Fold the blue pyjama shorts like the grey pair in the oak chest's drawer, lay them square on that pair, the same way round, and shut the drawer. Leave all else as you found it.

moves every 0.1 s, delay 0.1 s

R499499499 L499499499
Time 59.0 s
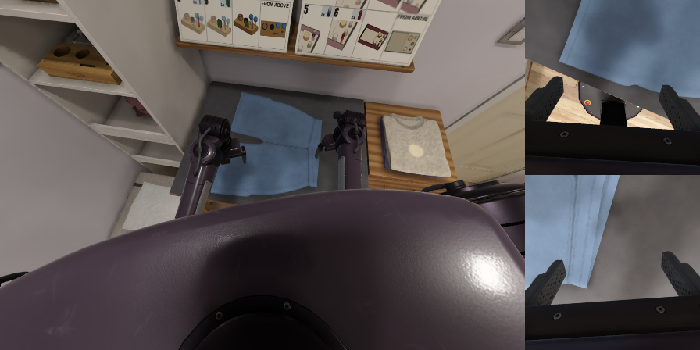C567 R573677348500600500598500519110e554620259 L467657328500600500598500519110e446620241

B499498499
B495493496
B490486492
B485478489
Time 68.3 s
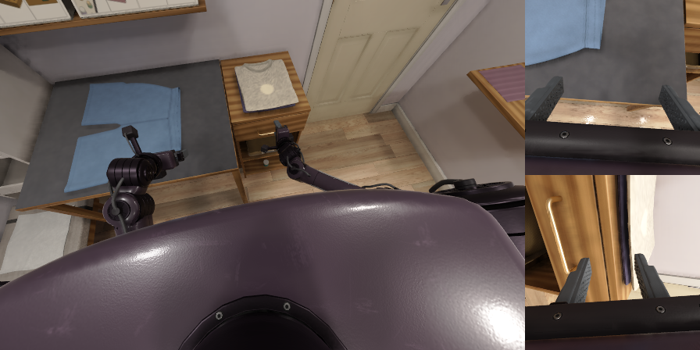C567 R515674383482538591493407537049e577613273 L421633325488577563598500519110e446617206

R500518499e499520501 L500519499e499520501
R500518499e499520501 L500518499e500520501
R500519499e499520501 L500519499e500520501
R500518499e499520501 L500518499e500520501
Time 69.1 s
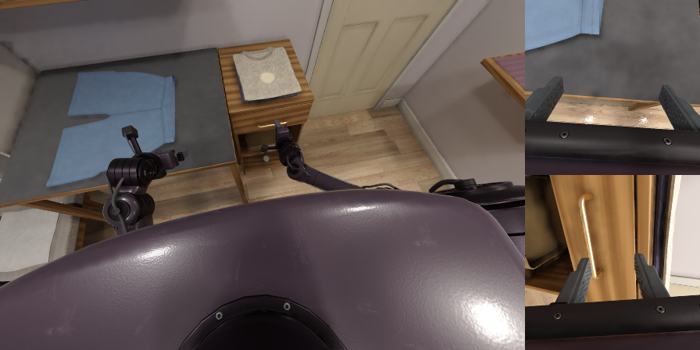C567 R515674383482538591493407537049e577613273 L421633325488577563598500519110e446617206

R500519500e499520501 L500519499e500520501
R500518500e499520501 L500518499e500520501
R500515499e501519501 L500516499e501521503
R500510499e503517501 L500511499e503520505
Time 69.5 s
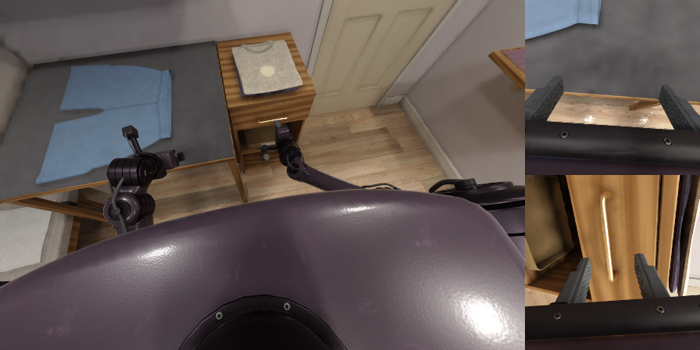C567 R515673384482538591493407537049e577613274 L421633325488577563598500519110e446617206

R501505499e502510501 L500505499e503512504
hold
hold
hold
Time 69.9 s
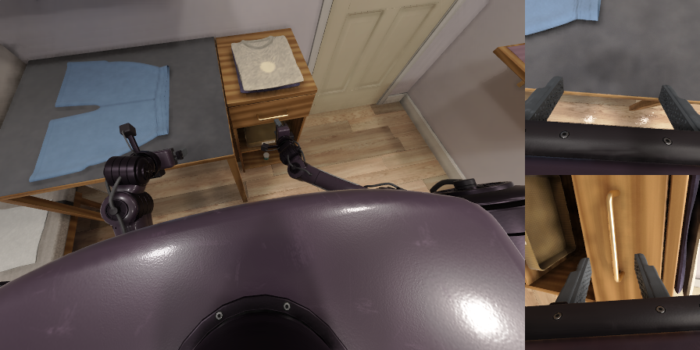C567 R516672383482538591493407537049e578613274 L421631325488577563598500519110e447618207

R499500499
hold
R499501502500500500497
R499503508
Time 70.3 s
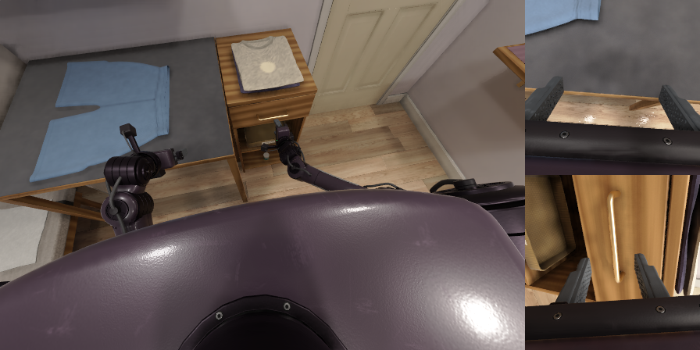C567 R515672384482538591493407537049e577613274 L421632325488577563598500519110e447618207

R497504514
R496506517
R496507518501500499491
R496507519
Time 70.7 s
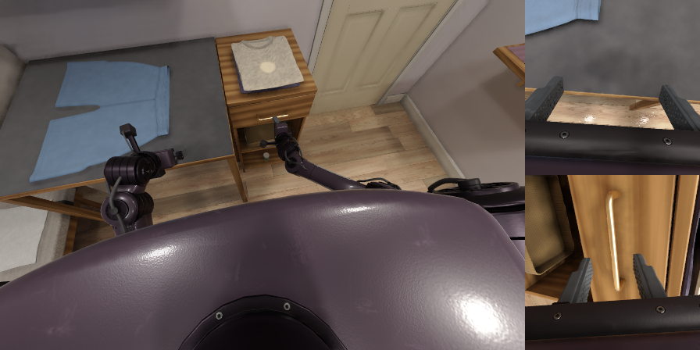C567 R514675391482537591493407536038e571613279 L421632325488577563598500519110e447618207

R496506518500500500496
R496506518
R497506517500501500497
R497505515
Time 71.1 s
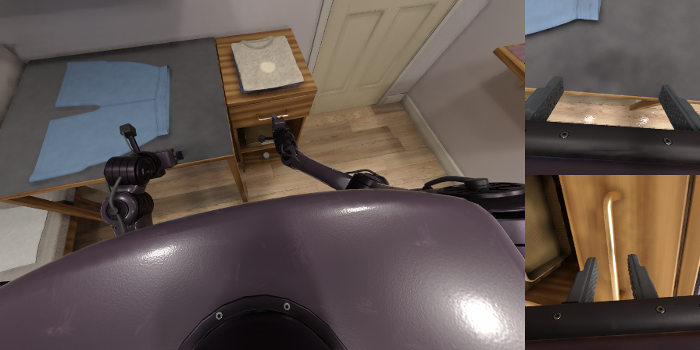C567 R512678400483537591493407536031e562612285 L421632325488577563598500519110e447618207

R498503509
R499501503
hold
hold
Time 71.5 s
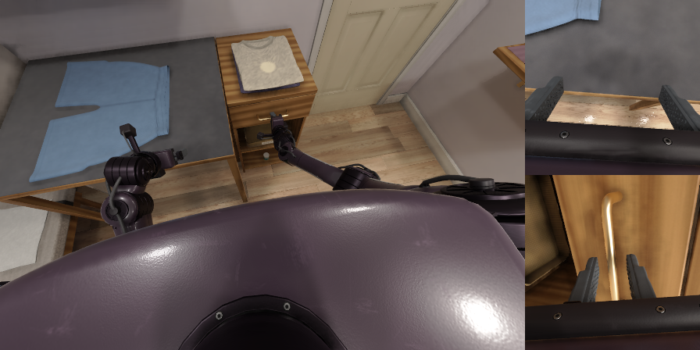C567 R512679403483537591493407536031e559611287 L421632325488577563598500519110e447617207

hold
R500499500
R500500503
R500501505
R500501504500499500500
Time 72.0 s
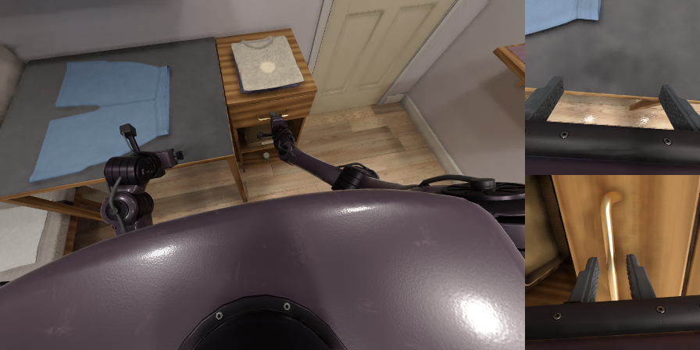C567 R512680404483537591493407536031e557611288 L421632325488577563598500519110e447617207

R499500504
R500501504
R499501504499500500500
R499500503
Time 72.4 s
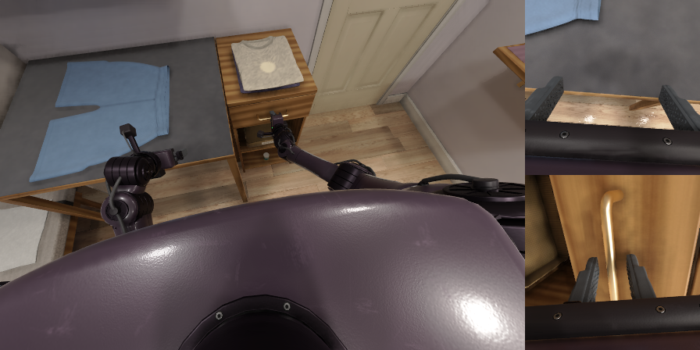C567 R511681406482538591493407537031e555610290 L421632325488577563598500519110e447617207

hold
hold
R501499499500500500469
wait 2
R500499499
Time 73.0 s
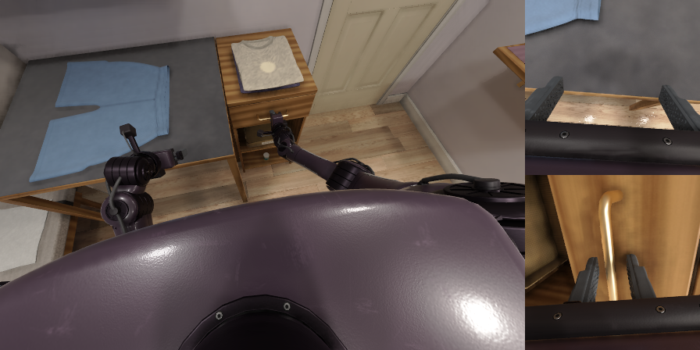C567 R511681407482538591493407537031e555609290 L421632325488577563598500519110e447617207

hold
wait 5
R500497500
hold
hold
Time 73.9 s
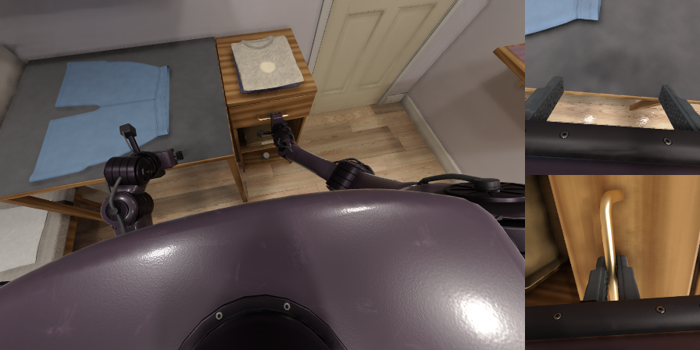C567 R511681406482538591493408537010e555609290 L421632325488577563598500519110e447617207

R500497499
R501497495
R502497489
R503497484
R503497483
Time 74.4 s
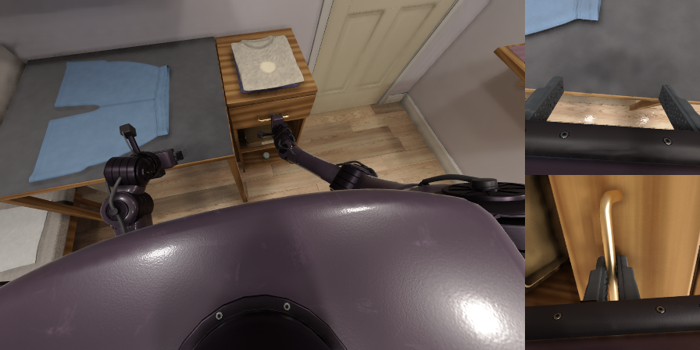C567 R512681402482538591493408538010e559611287 L421632324488577563598500519110e448617206

R503497483
R503497483
R504497482
R504497481
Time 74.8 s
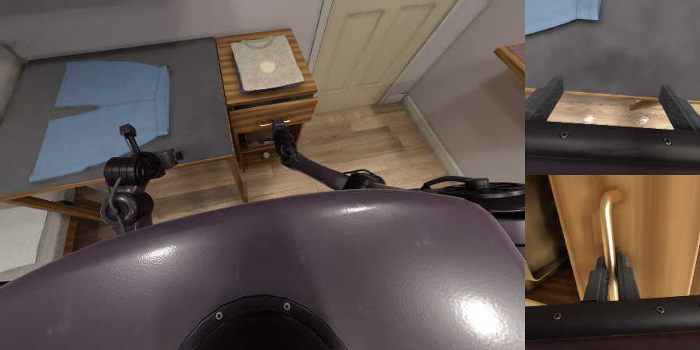C567 R514681395482538591493408538010e565613281 L421632324488577563598500519110e448617206

R504497479
R504497479
R504497479
R504497479
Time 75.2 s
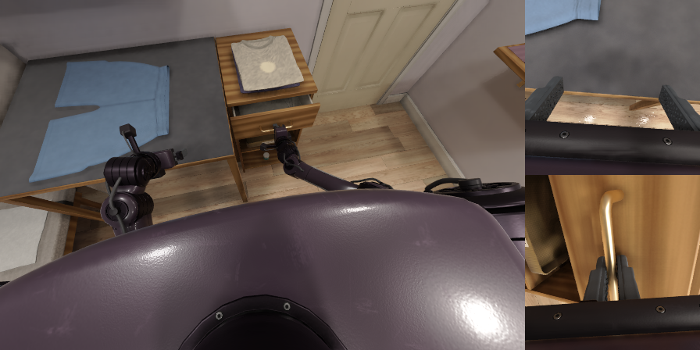C567 R515681387483538591493408538010e570614276 L421632325488577563598500519110e448617206

R504497478
R504497477
R504497477
R504497477
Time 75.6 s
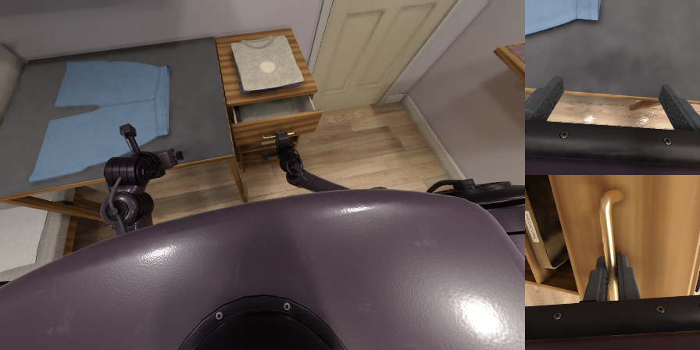C567 R517681377482538591493408538010e576614270 L421632325488577563598500519110e447617206

R504497478
R504497477
R504497477
R504497477
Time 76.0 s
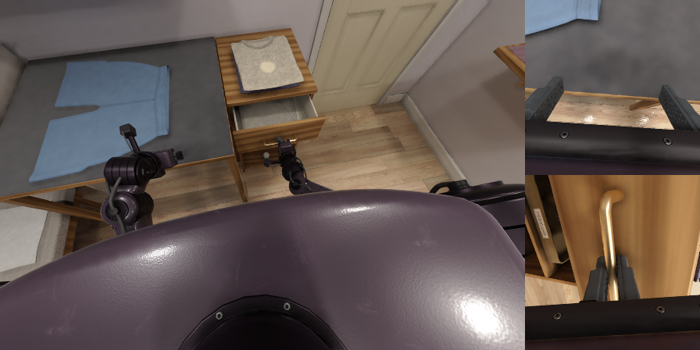C567 R519681368482538591493408538010e580614264 L421632325488577563598500519110e447617206

R504497478
R504497478
R504497479
R504497479
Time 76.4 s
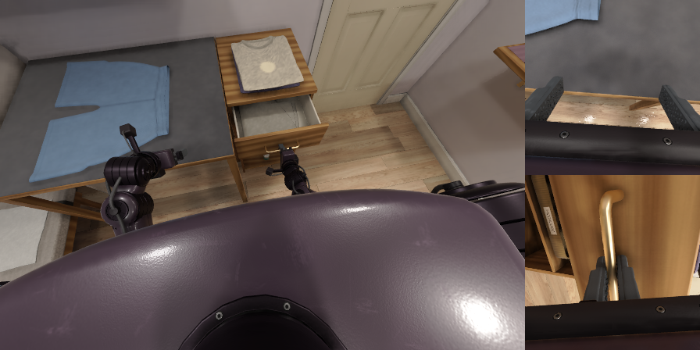C567 R521681359482538591493408538010e584613259 L421632325488577563598500519110e447617207

R503497480
R503497480
R503497481
R503497481
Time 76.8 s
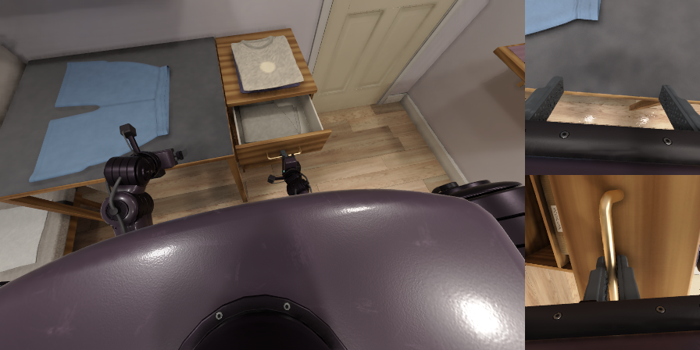C567 R522681351482538591493408538010e587612255 L421632325488577563598500519110e447617207

R503497483
R502497484
R502497485
R502497487
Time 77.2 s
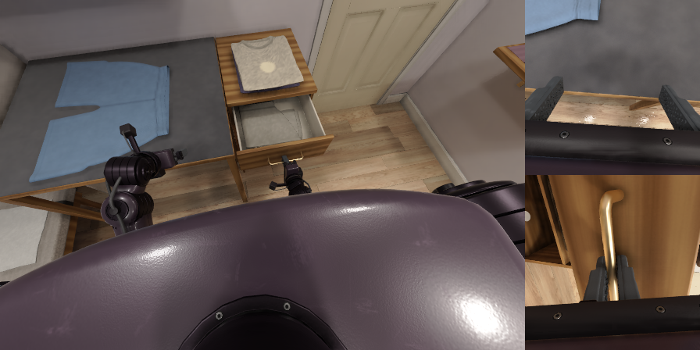C567 R523681345482538591493408537010e589611252 L421632325488577563598500519110e447617207

R501497491
hold
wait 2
R500497497
R500497494
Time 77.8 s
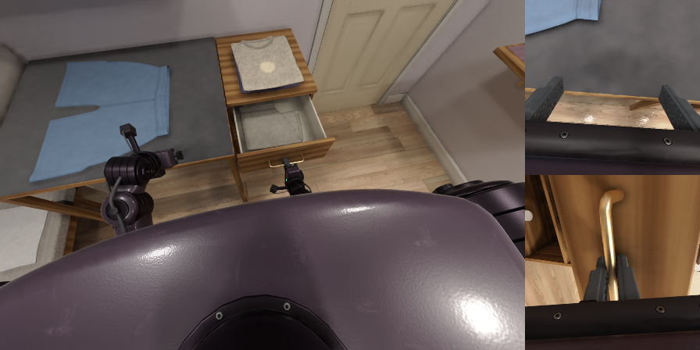C567 R524681343482538591493408537010e589611251 L421632325488577563598500519110e447618207

R501497492
R501497491
R501497492
R501497492
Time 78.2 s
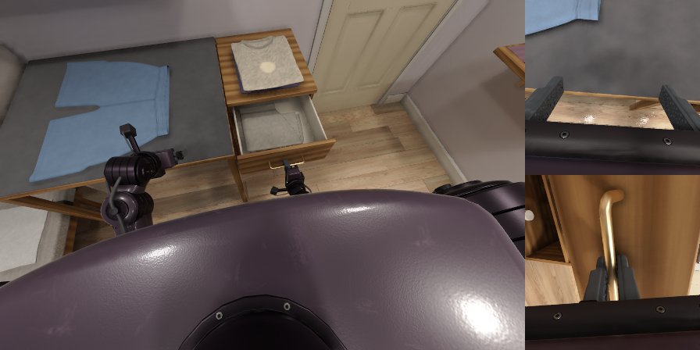C567 R524681341482538591493408537010e590611250 L421632325488577563598500519110e447618207

R501497492
R501497492
R501497492
R501497492
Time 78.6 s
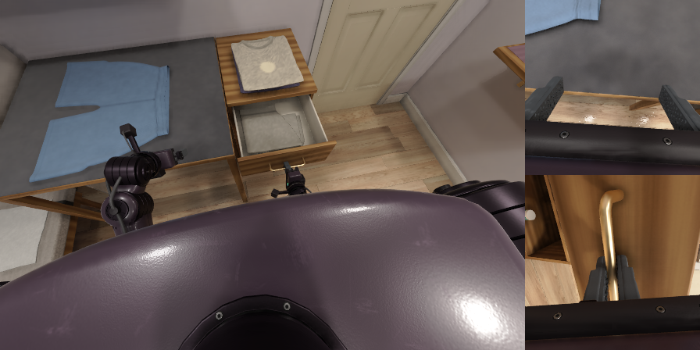C567 R525681338482538591493408537010e591610248 L421632325488577563598500519110e447618207

R501497492
R501497492
R501497492501500500500
R501497492
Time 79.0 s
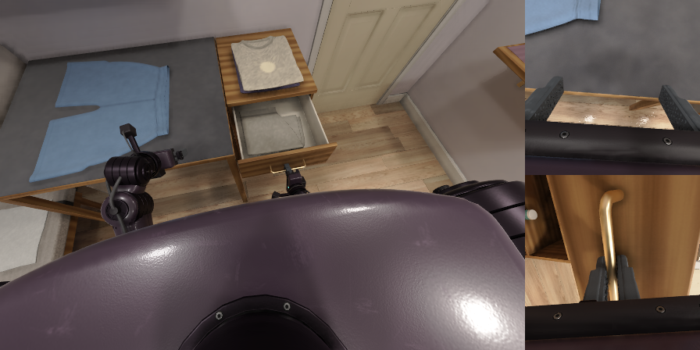C567 R525681336482538591493407537010e591610247 L421632325488577563598500519110e447618207

R501497492
R501497492
R501497492
R501497492
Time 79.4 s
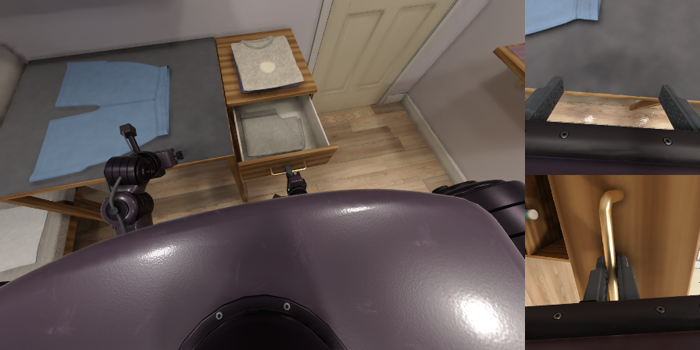C567 R526681333482538591493407537010e592609246 L421632325488577563598500519110e447618207

R501497492
R500497492
R500497492
R501497492
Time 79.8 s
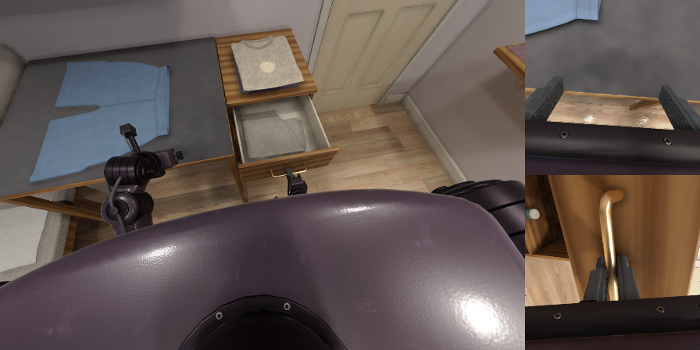C567 R526681331482538591493407537010e592609245 L421632325488577563598500519110e447618207

R501497492
R501497492
R501497492
R501497492
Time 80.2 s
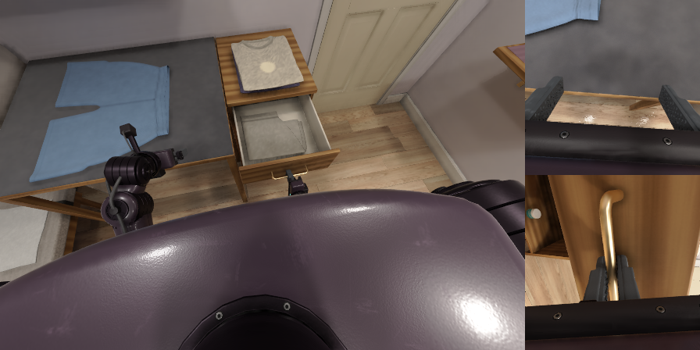C567 R527681329482538591493407537010e593609244 L421632325488577563598500519110e447618207

R501497492
R501497492
R501497491
R501497491
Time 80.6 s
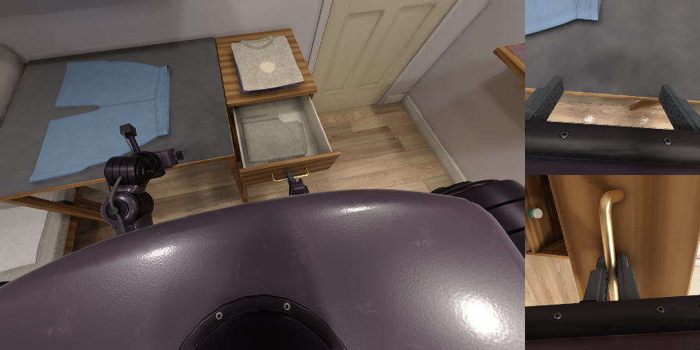C567 R527681326482538591493407537010e593608242 L421632325488577563598500519110e447618207

R500497492
R500497492
R500497492
R501497492
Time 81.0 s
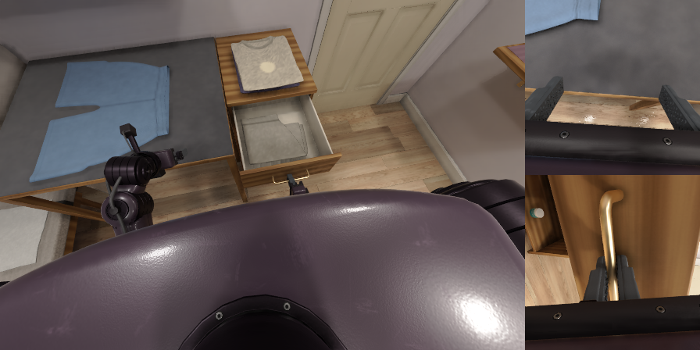C567 R527681324482538591493407537010e594608241 L421632325488577563598500519110e447618207

R501497492
R501497491
R501497491
R500497492
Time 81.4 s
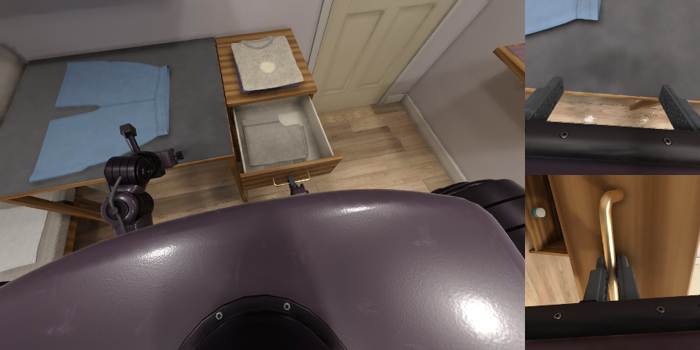C567 R528681321482538591493407537010e594607240 L421632325488577563598500519110e447618207

R500497493
R500497492
R501497491
R501497491
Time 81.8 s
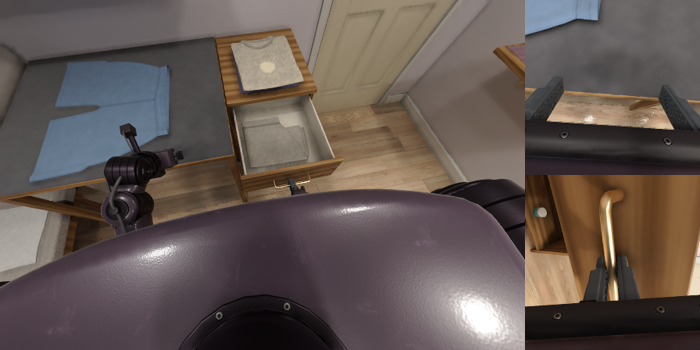C567 R528681319482538591493407537010e594607239 L421632325488577563598500519110e447618207

R500497492
R500497492
R500497491
R500497491
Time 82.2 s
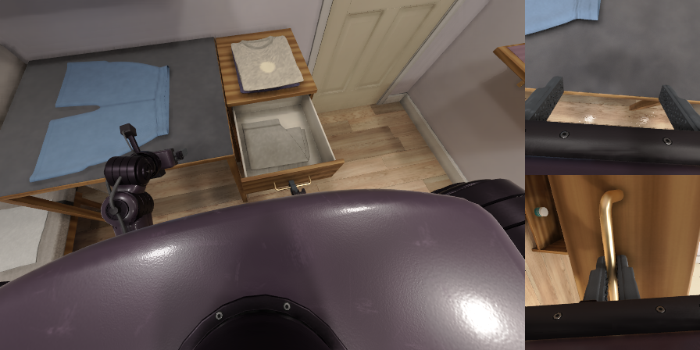C567 R529681316482538591493407537010e595606238 L421632325488577563598500519110e447618207

R500497492
R500497492
R500497492
hold
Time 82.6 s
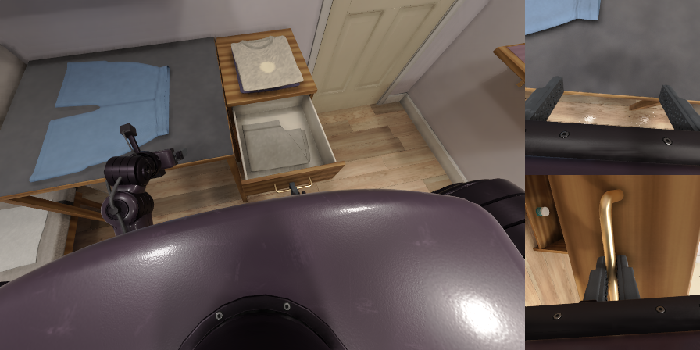C567 R529681314482538591493407537010e595606237 L421632325488577563598500519110e447618207

hold
hold
R499499499
hold
hold
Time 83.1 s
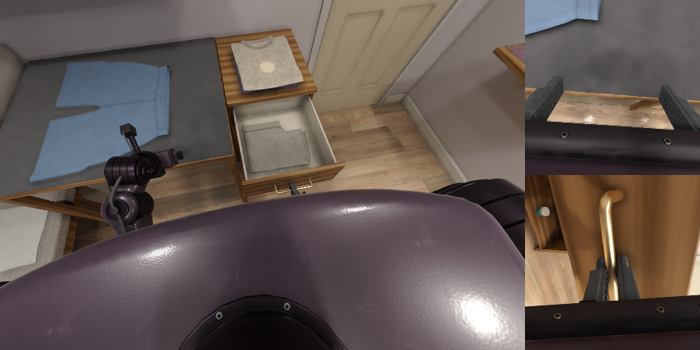C567 R529681314482537591493407537010e595606237 L421632325488577563598500519110e447618208

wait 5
R500499499500500500529
hold
hold
hold
hold
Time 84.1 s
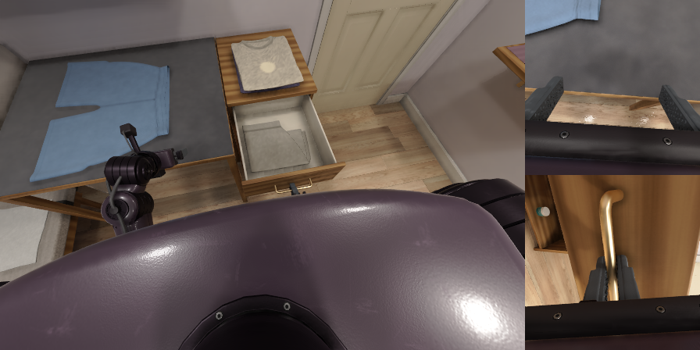C567 R529680315482537591493407537017e595606237 L421632325488577563598500519110e447618208

R500501499
hold
R501497491
R503493479
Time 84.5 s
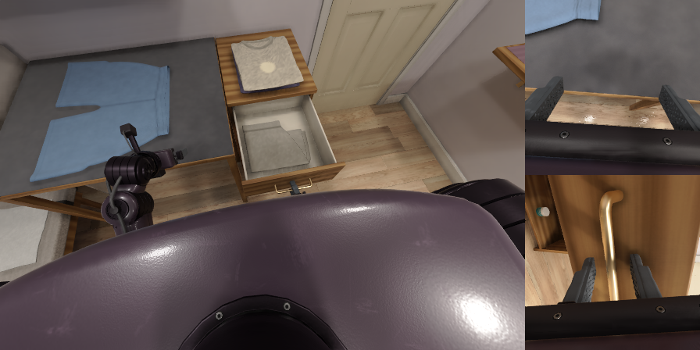C567 R529680314482537591493407537039e596606237 L421632326488577563598500519110e447618208

R504490476
R504488482500501501503
R503483491499502502500
R502477498497504504506
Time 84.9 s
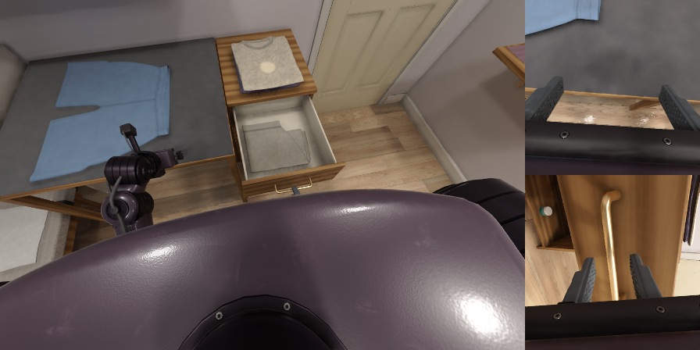C567 R531676306483538591494407537039e599602234 L421632326488577563598500519110e447618208

R503471502496505506500
R504465504497506507504
R505464505497506507500
R505466505496506507500
